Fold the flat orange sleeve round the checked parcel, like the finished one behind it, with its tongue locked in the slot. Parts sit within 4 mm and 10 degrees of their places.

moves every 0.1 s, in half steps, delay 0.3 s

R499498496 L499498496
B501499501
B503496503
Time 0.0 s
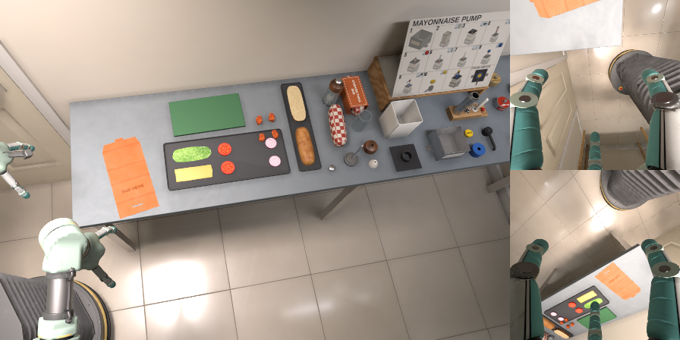C569 R419771281500600500442500581142t500418647i571541647m429541647e413732213 L351776341500600500558500419142t500582647i571459647m429459647e286740353

L500496497 B505492507
B508488510
B511483514
B514479517
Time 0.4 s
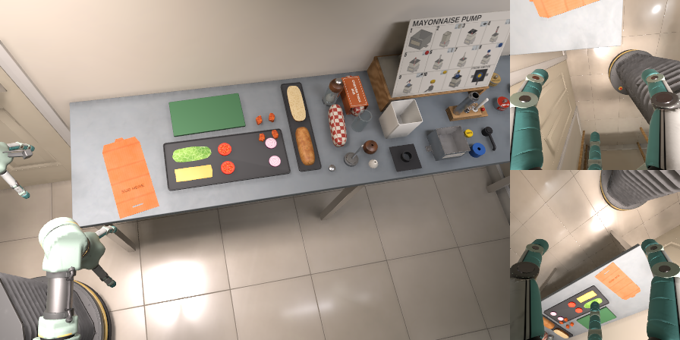C569 R420771282500600500441500581142t500418647i571541647m429541647e415732214 L352776341500600500559500419142t500582647i571459647m429459647e286740352

B516476520
L500498497 B519473523
B522469526
R499498498 B524465529
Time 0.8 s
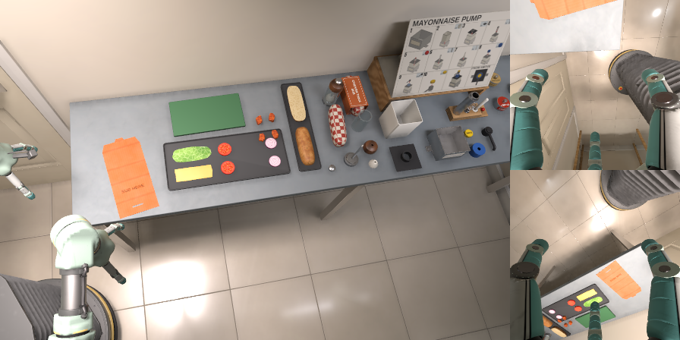C569 R427771283500600500437500578142t500418647i571541647m429541647e425732216 L356776340500600500563500422142t500582647i571459647m429459647e290740347

B526462532
B529459535
B531456537
B533454540
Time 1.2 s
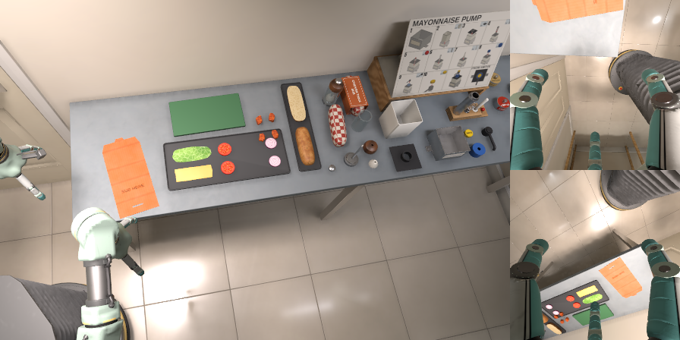C569 R438771288500600500431500572142t500418647i571541647m429541647e441732221 L362776338500600500569500428142t500582647i571459647m429459647e296740340

B535451542
B537449544
B538447545
B539445547
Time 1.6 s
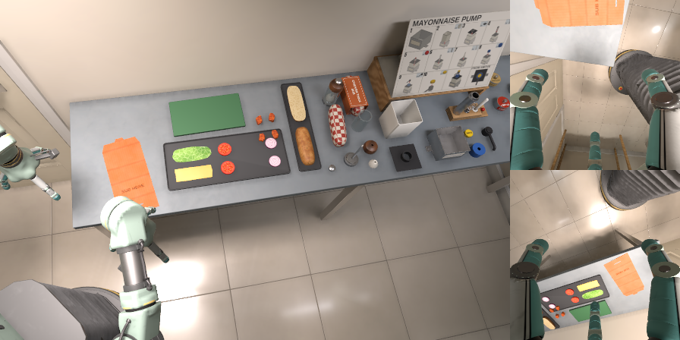C569 R452771297500600500423500563142t500418647i571541647m429541647e464732230 L371776337500600500577500437142t500582647i571459647m429459647e305740331

B541443549
B542441550
B543440551
B544440552
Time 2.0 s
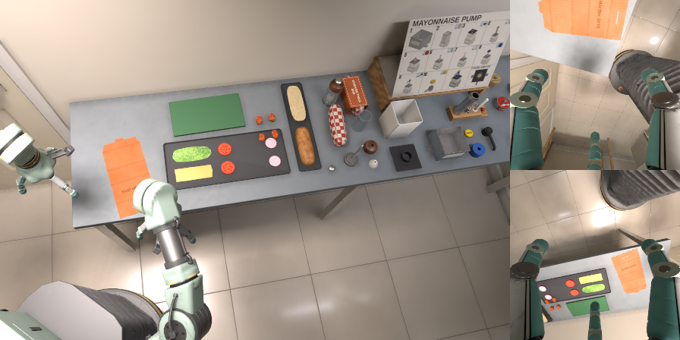C569 R468771308500600500415500552142t500418647i571541647m429541647e489732244 L382776337500600500586500448142t500582647i571459647m429459647e317740322

B544440552
B544439552
B544438553
B545439553
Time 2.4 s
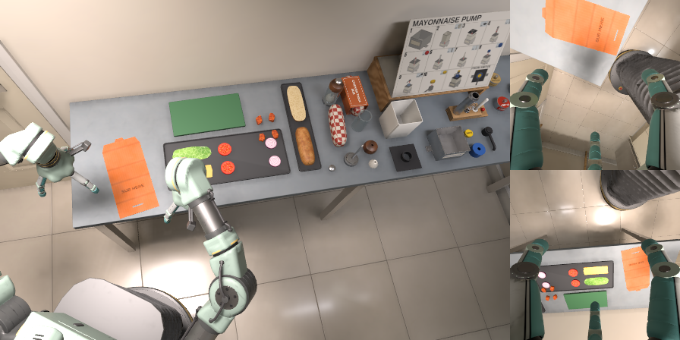C569 R484771324500600500408500538142t500418647i571541647m429541647e514732263 L394776339500600500592500462142t500582647i571459647m429459647e332740314

B544439552
B544440551
B543441551
B542442550
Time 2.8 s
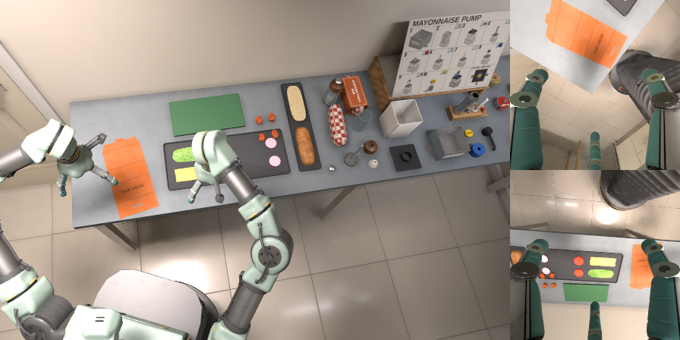C569 R497771341500600500403500523142t500418647i571541647m429541647e536732287 L406776342500600500597500477142t500582647i571459647m429459647e349740308

B541443549
B540444547
B538446545
B536449544
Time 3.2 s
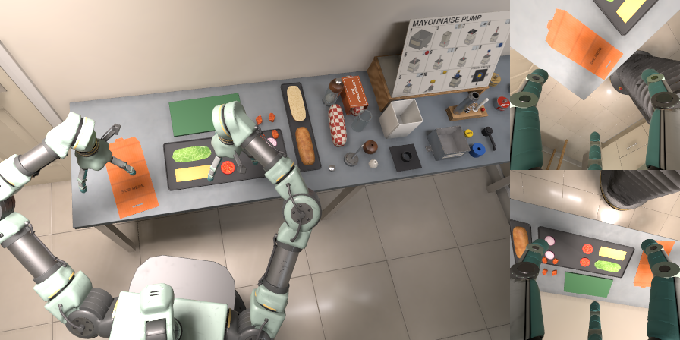C569 R506771360500600500400500508142t500418647i571541647m429541647e553732312 L416776347500600500600500492142t500582647i571459647m429459647e365740305

B535452542
B533454540
B531456537
B529459535
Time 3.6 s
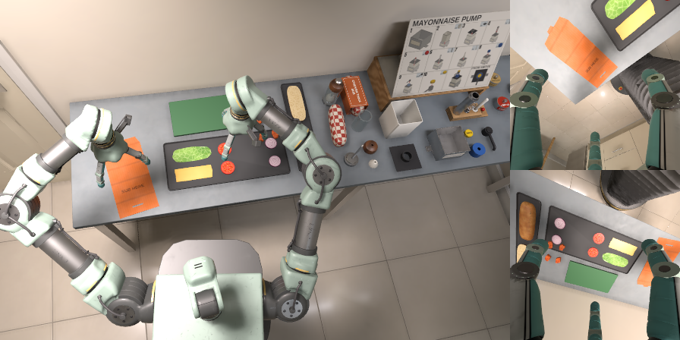C569 R512771378500600500400500495142t500418647i571541647m429541647e565732336 L425776353500600500600500505142t500582647i571459647m429459647e380740304

B526462532
B524465529
B522468526
B519472523
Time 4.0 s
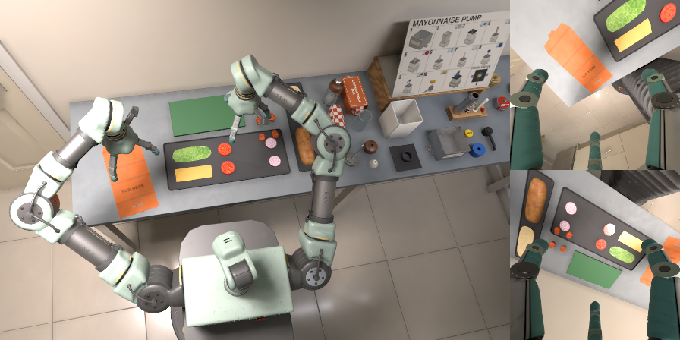C569 R515771393500600500401500484142t500418647i571541647m429541647e573732357 L431776359500600500599500516142t500582647i571459647m429459647e392740305

B516476520
B514480517
B511484514
B508488511
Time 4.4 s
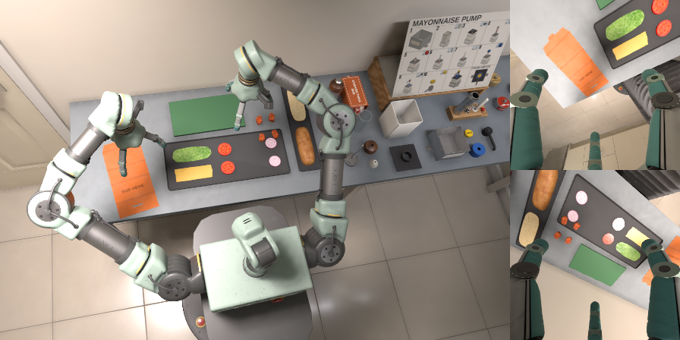C569 R517771403500600500403500477142t500418647i571541647m429541647e577732371 L436776363500600500597500523142t500582647i571459647m429459647e400740306

B505492507
B503496503
hold
hold
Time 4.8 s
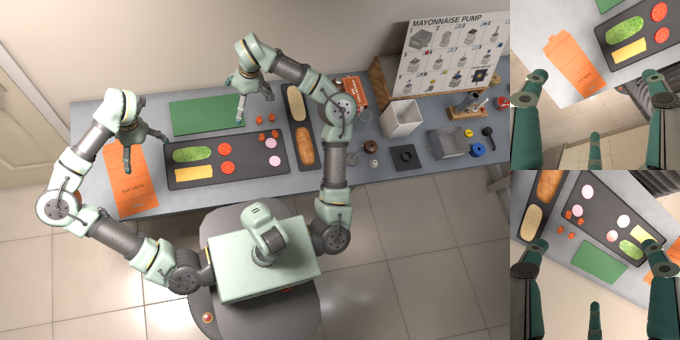C569 R517771407500600500403500474142t500418647i571541647m429541647e578732377 L437776365500600500597500526142t500582647i571459647m429459647e403740307

hold
hold
hold
E497500
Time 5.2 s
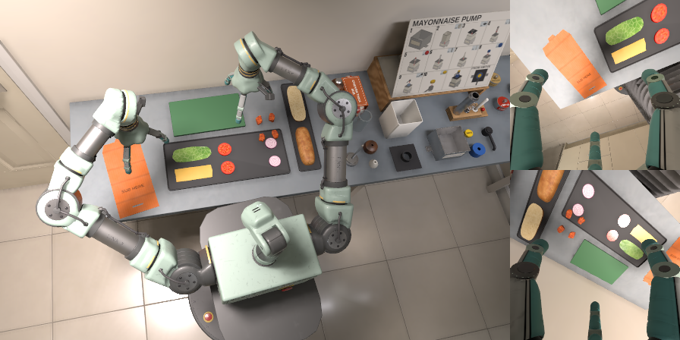C569 R517771407500600500404500474142t500418647i571541647m429541647e578732378 L437776365500600500596500526142t500582647i571459647m429459647e403740307

E480502
E450506
E416510
E387513
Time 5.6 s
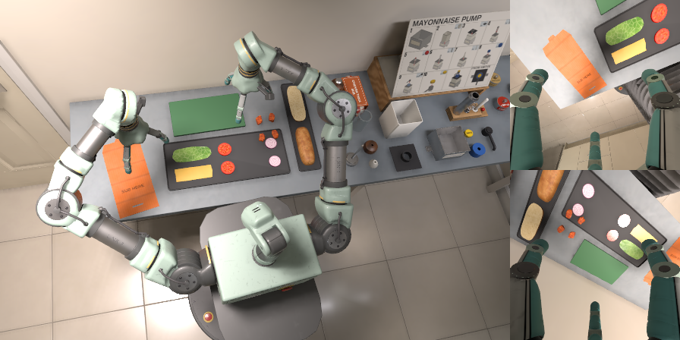C569 R517771407500600500403500474142t500418647i571541647m429541647e578732378 L437776365500600500596500526142t500582647i571459647m429459647e403740307

E373514
E374514
E392512
E424509
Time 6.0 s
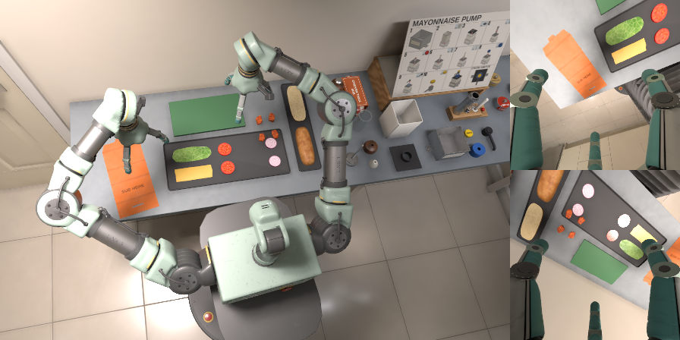C569 R517771407500600500404500474142t500418647i571541647m429541647e578732378 L437776365500600500596500526142t500582647i571459647m429459647e403740307

hold
hold
hold
hold
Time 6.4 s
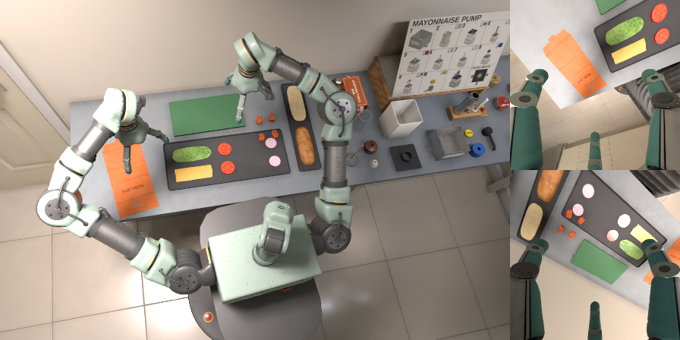C569 R517771407500600500404500474142t500418647i571541647m429541647e578732378 L437776365500600500596500526142t500582647i571459647m429459647e403740307

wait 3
Lt500494503i497501502m503502502
Lt500466510i483508507m516509507
Lt500434508i463518510m535521510
Lt500411492i453523508m545527508
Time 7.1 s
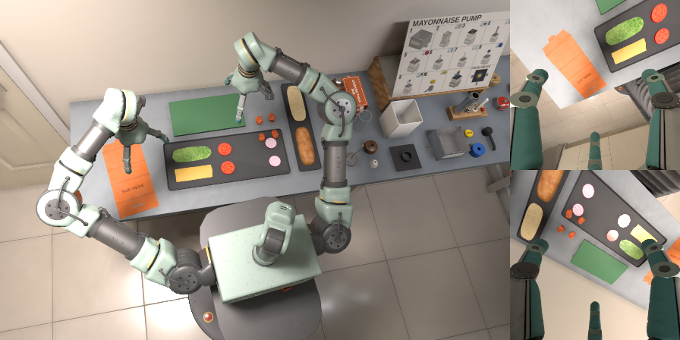C569 R517771407500600500404500474142t500418647i571541647m429541647e578732378 L437776365500600500596500526142t500581647i571459647m429459647e403740307

Lt500418474i457521502m541525503
Lt500449475i473514499m526515499
hold
Lt500496496i495503499
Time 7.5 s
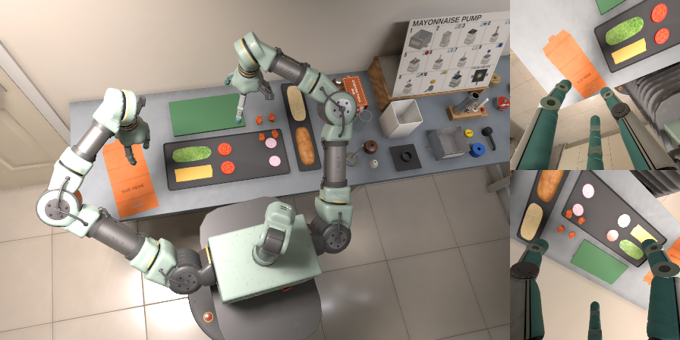C569 R517771407500600500404500474142t500418647i571541647m429541647e578732378 L437776365500600500596500526036t500490647i527480657m470484657e403740307

Lt500506504i490507491m508504492
Lt500518511i496506476m505503475
Lt500525513i503502460m502501460
Li509498465m493496462
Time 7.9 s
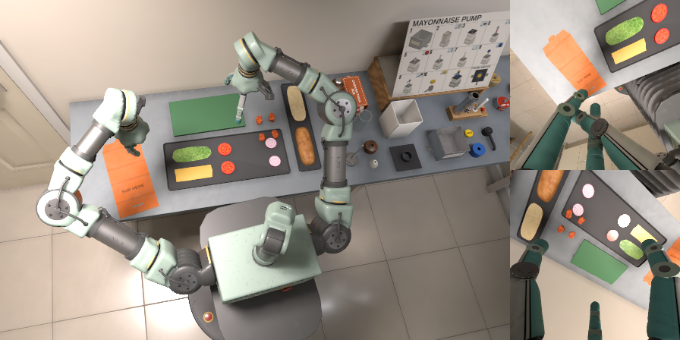C569 R517771407500600500404500474142t500418647i571541647m429541647e578732378 L437776365500600500596500526025t500470633i511489654m486492654e403740307

Lt500516508i506496477m493494475
Lt500510505i502497487m498496490
Lt500508503i502498494m498498497
Lm499499498
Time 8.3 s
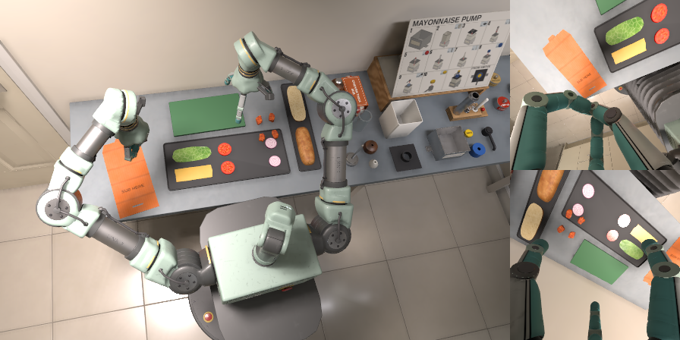C569 R517771407500600500404500474142t500418647i571541647m429541647e578732378 L437776365500600500596500526011t500492644i514492614m486493612e403740307

R513502500t500508500i493496500m507496500 L512502498500488500500
R531512504501502497500t500512500i490494500m510494500 L530510496499468503500
R556526509501504496500t500511500i490494500m510494500 L553520495495440504500
R578538514501506496500t500508499i491495499m509495499 L574530494494416506500
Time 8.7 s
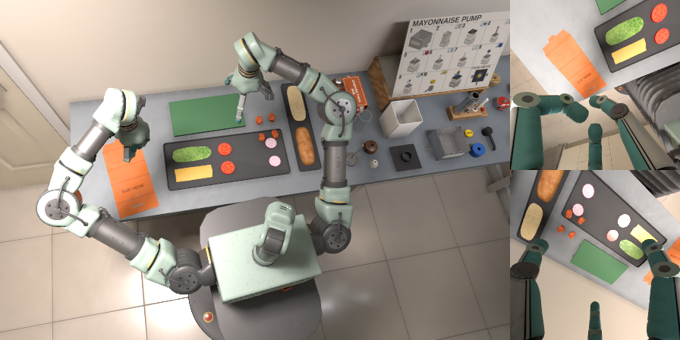C569 R517771407500600500404500474142t500420647i569540647m431540647e578732378 L437776365500600500596500528009t500500647i516490608m483491609e403740307

R592544518501506496500t500506500i492495500m508495500 L586536492492402507500
R597546518500506494500t500505500i497498500m503498500 L592540492492394509500
R596546516502508493500t500506500i497498500m503498500 L592540490494392506500
R594546517502508493500t500504501i488493500m512493500 L590540491494390506500
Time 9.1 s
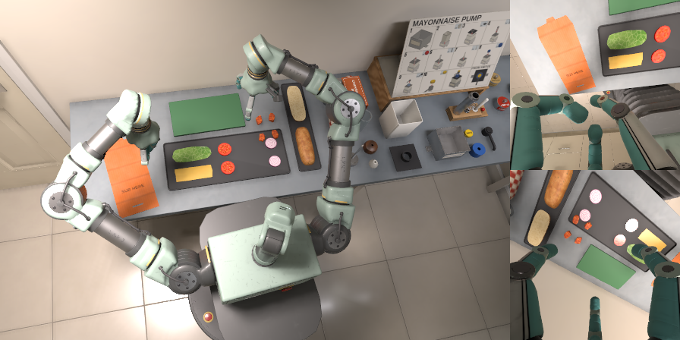C569 R528777410503600500403503477115t500433647i556532647m444532647e589735380 L448781364498600496575504566009t500500647i516490608m483491608e406743315

R594546517502508493500t500499500i498499500m502499500 L589540489492390503500e534558577
R594546517500506494500t500503500i494497500m506497500 L590540491490390501500e534570577
R594548517500506494500t500501500i505503500m495503500 L588540492491390497500
R594546517500506494500t500501500 L588540492491390497500
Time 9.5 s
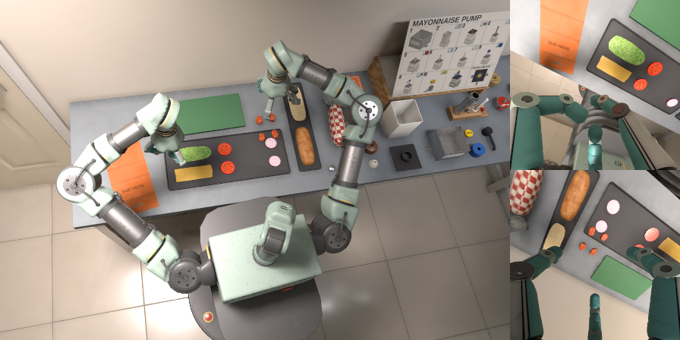C569 R545786414507600501402507481100t500438647i548528647m452528647e602740380 L463789363498600490520510597009t500500647i516490608m483491608e411749328

R594546517501506491500 L587540490490390495500
R594546517501508491500 L587540490491390497500
R594546517502508493500 L587540490492390494500
R592546518502508493500 L587540488494390494500e551604551
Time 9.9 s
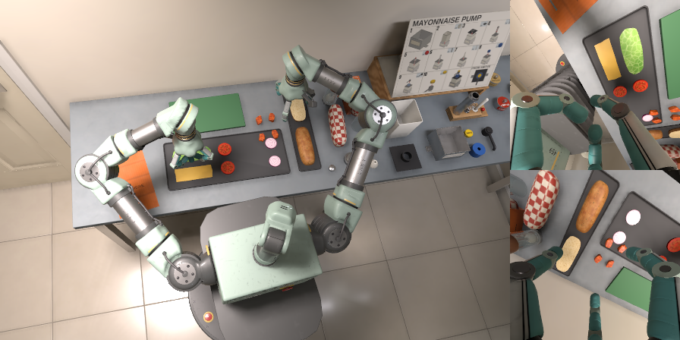C569 R562794417511599501402511485105t500439647i552530647m448530647e614745378 L479796362508599487457515589009t500500647i516490608m483491608e417763340

R592546518502506493500 L587540488495390491500
R592546518502506493500 L587540488496390489500
R592546518502506493500 L587540488498390488500
R592546516502508493500 L587540488501390489500
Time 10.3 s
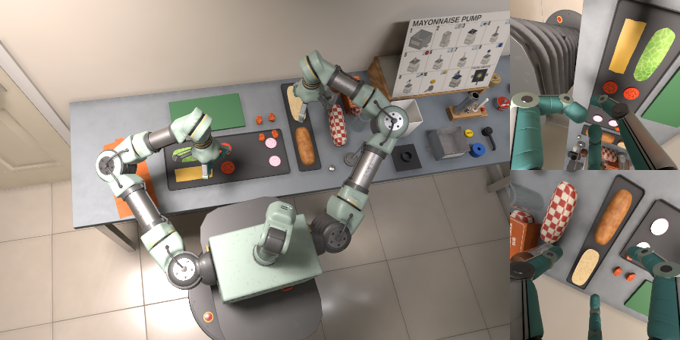C569 R578803421515599501402515489106t500439647i553531647m447531647e624750376 L495804361519598492412520544009t500500647i516490608m483491608e426780349

R585542514502506493500 L580536488499398490500e568556528
R573536511500506494500 L570530489499412490500
R553524508 L547522490499436492500
R527512504 L525512494
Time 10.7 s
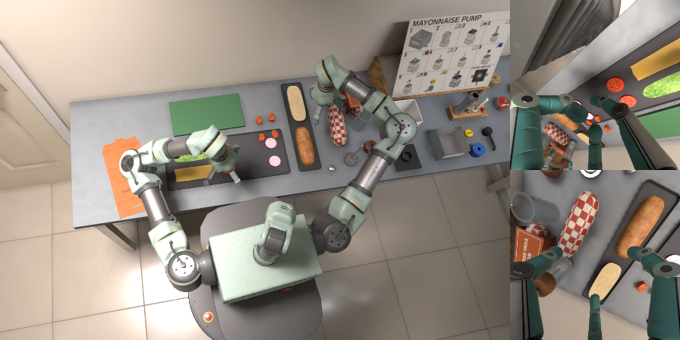C569 R594812425518598501402518493106t500439647i553531647m447531647e632755373 L510811360526596506405526482009t500500647i516490608m483491608e438794355

L507502496499486498500
hold
hold
hold
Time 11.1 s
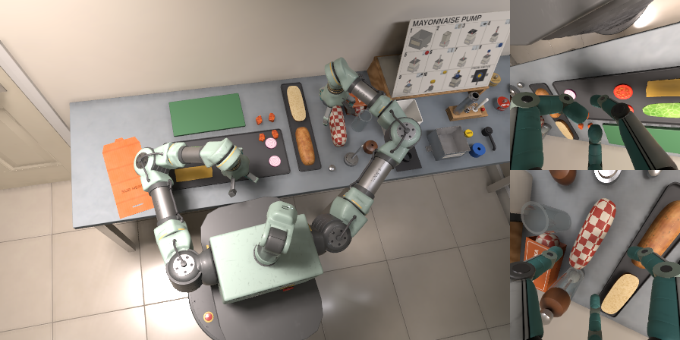C569 R602815426520598501402520495106t500439647i553531647m447531647e635757371 L517814360526596513415529456009t500500647i516490608m483491608e444797358

hold
hold
R498492494 L499496496
hold
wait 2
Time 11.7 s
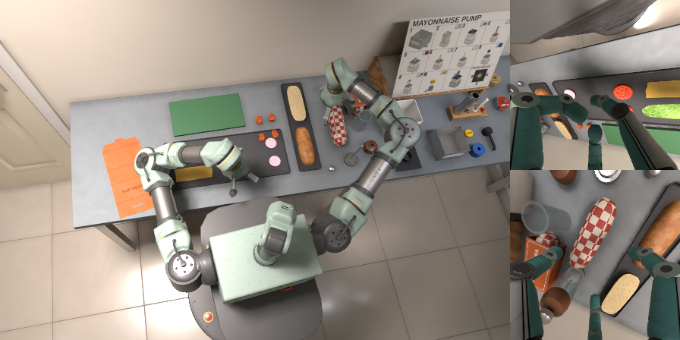C569 R601815426520598501402520495106t500439647i553531647m447531647e635757371 L517814359526596513415529456009t500500647i516490608m483491608e445797358

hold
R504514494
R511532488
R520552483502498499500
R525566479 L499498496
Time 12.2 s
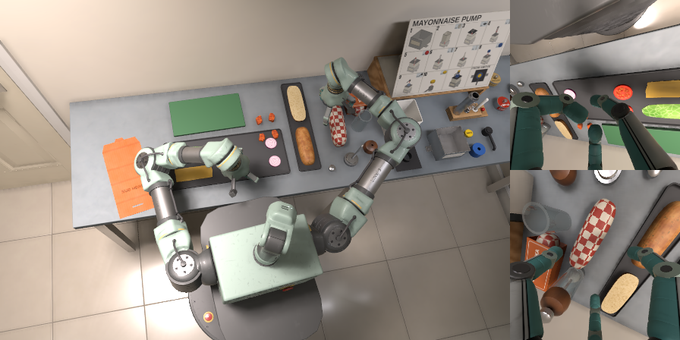C569 R601815426520598501402520495106t500439647i553531647m447531647e635757371 L517814359526596513415529456009t500500647i516490608m483491608e445797358

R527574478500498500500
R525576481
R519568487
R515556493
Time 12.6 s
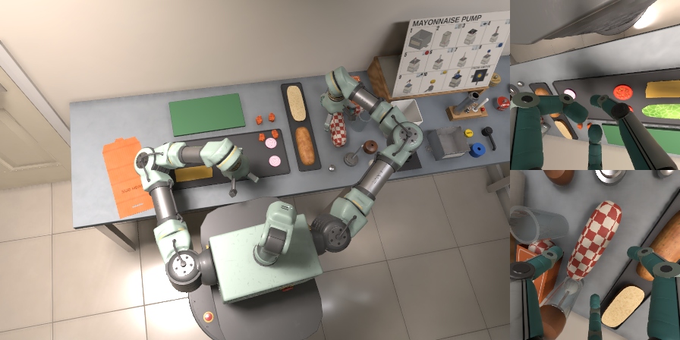C569 R606826423520598501402520494106t500439647i553531647m447531647e640764369 L517814359526596513415529456009t500500647i516490608m483491608e445797358

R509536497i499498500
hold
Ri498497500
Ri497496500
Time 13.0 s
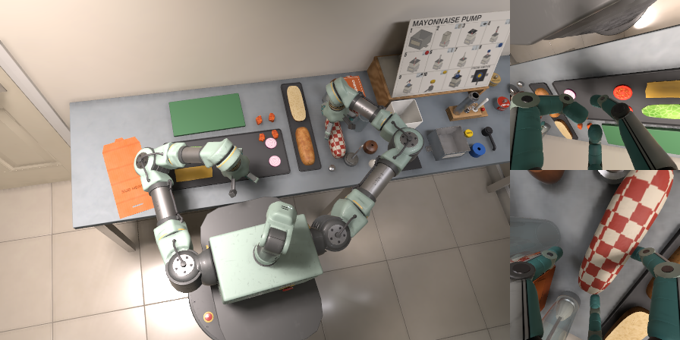C569 R608837422520598501402520494108t500439647i555533647m447531647e642770368 L517814359526596513415529456009t500500647i516490608m483491608e444797358

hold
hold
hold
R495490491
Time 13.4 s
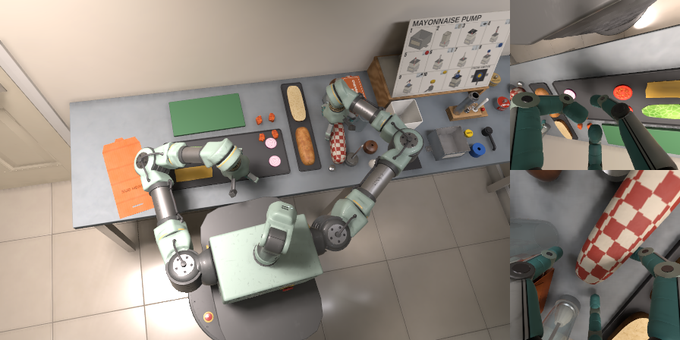C569 R609838422520598501402520494106t500439647i553530646m447531647e643770368 L517814359526596513415529456009t500500647i516490608m483491608e445797358

R491484484i500500501
R490484470500502500500i501501500
R493486454500504500500
R496492444500506500500
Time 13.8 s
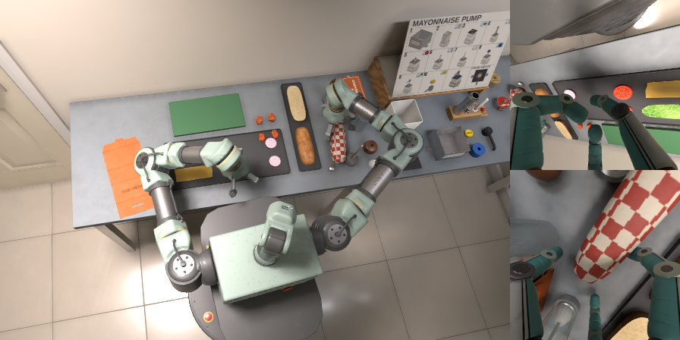C569 R609837421520598501402520494105t500439647i552529646m447531647e643770368 L517814359526596513415529456009t500500647i516490608m483491608e445797358

R496494438500506500500
R496496438500506500500
R497498442
R497504454500504500500
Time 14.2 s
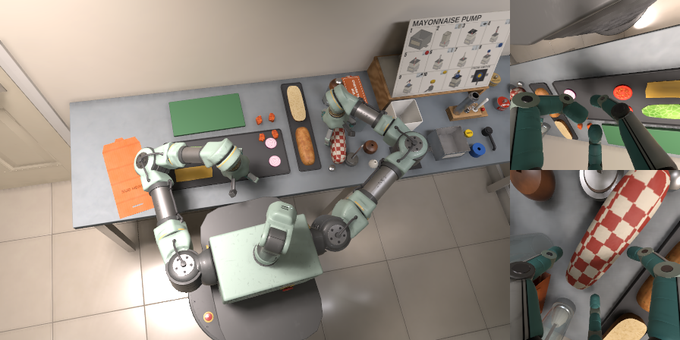C569 R608836413520598501402520497106t500439647i553530647m447531647e647770364 L517814359526596513415529456009t500500647i516490608m483491608e445797358

R497510467
hold
hold
hold
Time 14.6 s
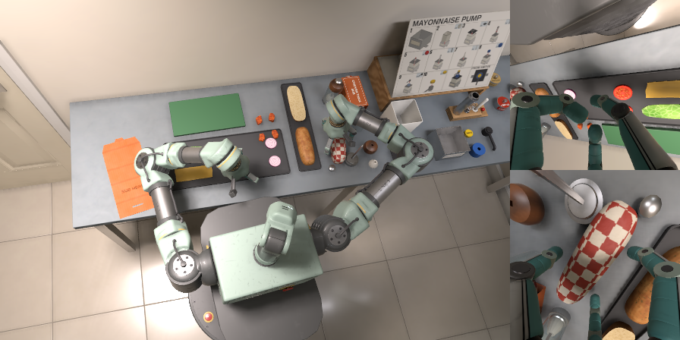C569 R607837404520598500402520499106t500439647i553530647m447531647e650771361 L517814359526596513415529456009t500500647i516490608m483491608e444797358

Rt500504499i496498500m503499499
Rt500505499i495498500m503498499
Ri495498500m504498500
Rt500502500i495497500m505497500
Rt500502500i496497500m505497500
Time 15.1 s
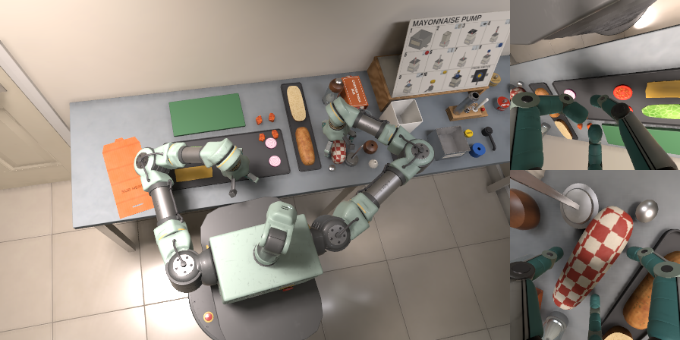C569 R607837404520598500402520499100t500442646i550529646m449529646e651772360 L517814359526596513415529456009t500500647i516490608m483491608e444797358

Ri496497500m505497500
Rt500503500i495497500m505497500
Rt500503500m505497500
Rt500504500i495498500m504497500
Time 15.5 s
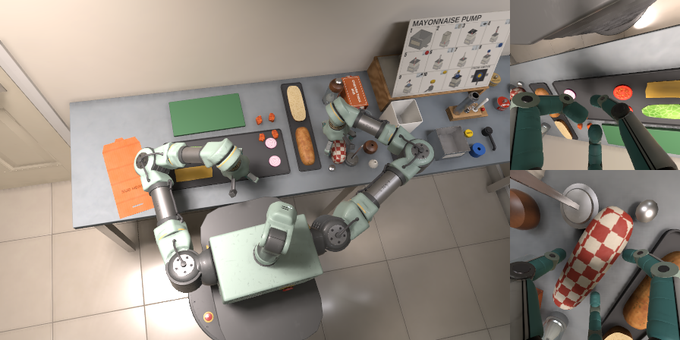C569 R607837404520598500402520499091t500445646i545526646m454526646e651772360 L517814359526596513415529456009t500500647i516490608m483491608e444797358

Rt500505500i496498500m504497500
Rt500505500i496498500m504498500
Rt500505500i496497500m504498500
Rt500500501i496497500m504498500
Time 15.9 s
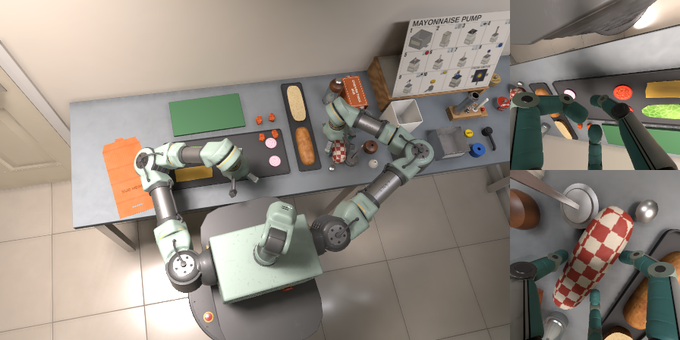C569 R607837404520598500402520499080t500449646i540523646m459523646e650772360 L517814359526596513415529456009t500500647i516490608m483491608e444797358

Rt500499500i496497500m504498500
Ri496498500m504498500
Ri496498500m504498500
Ri496498500m504498500
